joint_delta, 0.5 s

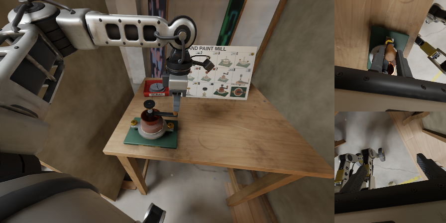R joints 17 130 -23 131 120 -66 20, 269 -380 155, 0 0 -100, 0 -100 0, 110. L joints 113 39 -101 108 -72 88 -3, 406 135 170, 0 0 -100, -94 -34 0, 25. Torso joints 376. Base. Head 25 42. Camera 115 35 416, 67 31 -67, 42 -91 0

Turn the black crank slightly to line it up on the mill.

L500500501500501501500521 B500500500 E500500
